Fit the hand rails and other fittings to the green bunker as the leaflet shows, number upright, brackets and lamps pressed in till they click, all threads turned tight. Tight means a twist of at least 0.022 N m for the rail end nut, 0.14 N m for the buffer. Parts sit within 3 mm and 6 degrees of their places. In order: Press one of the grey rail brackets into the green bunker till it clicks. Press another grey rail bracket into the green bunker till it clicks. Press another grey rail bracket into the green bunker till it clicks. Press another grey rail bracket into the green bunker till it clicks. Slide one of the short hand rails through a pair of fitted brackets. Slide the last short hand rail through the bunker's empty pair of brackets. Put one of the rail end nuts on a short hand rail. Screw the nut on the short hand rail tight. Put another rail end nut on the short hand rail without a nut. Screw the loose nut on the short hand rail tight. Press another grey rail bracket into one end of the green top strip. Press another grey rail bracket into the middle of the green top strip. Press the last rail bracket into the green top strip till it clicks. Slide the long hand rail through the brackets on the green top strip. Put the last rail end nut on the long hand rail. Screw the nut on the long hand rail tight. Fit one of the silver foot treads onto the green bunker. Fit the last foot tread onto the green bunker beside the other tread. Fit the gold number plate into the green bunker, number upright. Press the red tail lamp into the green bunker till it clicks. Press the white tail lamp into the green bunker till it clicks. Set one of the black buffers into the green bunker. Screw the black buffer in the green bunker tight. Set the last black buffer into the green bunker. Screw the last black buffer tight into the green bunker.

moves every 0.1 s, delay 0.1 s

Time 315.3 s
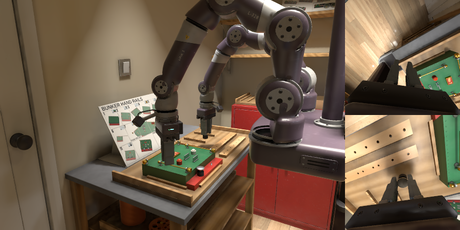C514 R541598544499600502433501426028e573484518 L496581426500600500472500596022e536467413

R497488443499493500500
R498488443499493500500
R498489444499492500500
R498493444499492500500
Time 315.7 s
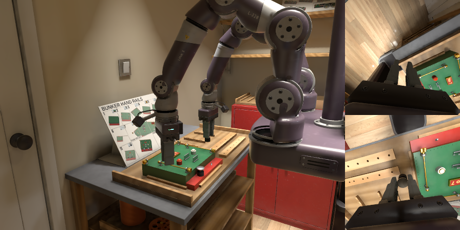C514 R540593519499600502441501419028e573476503 L496581426500600500472500596022e536467413

R498498443499493500500
R497503444499493500500
R497508449499493500500
R499521465499493500500
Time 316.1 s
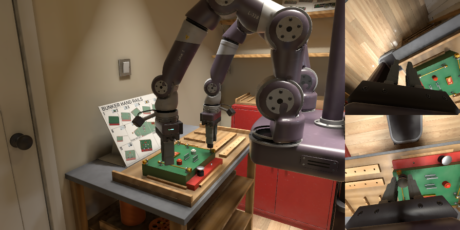C514 R540592498499600502450501414028e573474489 L496581425500600500472500596022e536467413

R500531482499494500500
R501523493
hold
R501500500
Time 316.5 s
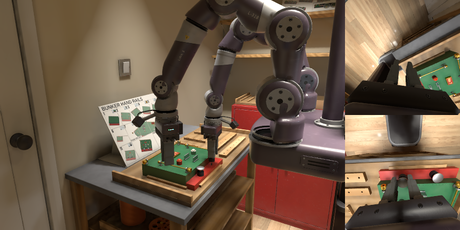C514 R539602485500600501458501409028e566480484 L496581425500600500472500596022e536467413

hold
hold
hold
hold
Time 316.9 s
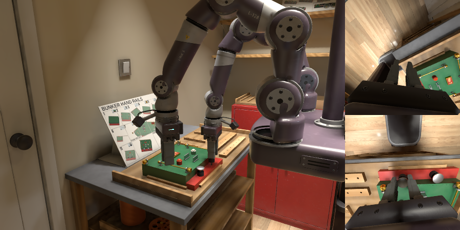C514 R539602485499600501458500409028e566481484 L496581425500600500472500596022e536467413

hold
hold
R501501500
R501503500
R501503500500503500500
